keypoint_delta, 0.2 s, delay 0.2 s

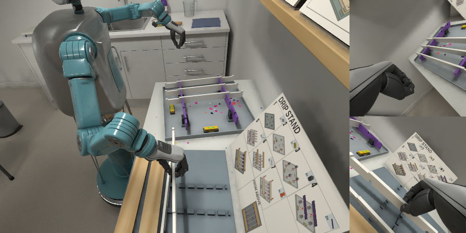R -47 531 372, 1 100 -1, 100 -1 2, 3, tips 15 38 125, 22 56 124, 5 56 126. L -16 463 1165, 0 100 0, -99 0 14, 0, tips 14 -42 123, 21 -50 125, 4 -49 124. Base. Camera 675, -5 65 76, 100 8 0

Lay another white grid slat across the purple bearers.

R500462551505500495494500506t500515495i499493497m500493496 L500500500t502489496i499508497m500503499
